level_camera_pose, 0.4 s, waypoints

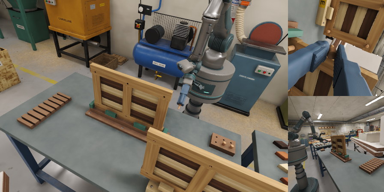R 240 525 626, -34 41 -84, -18 -91 -37, 14. Base. Camera 1535, 7 63 78, 99 -10 0
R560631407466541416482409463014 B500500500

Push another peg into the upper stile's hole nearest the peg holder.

R548620410459513410494401489000
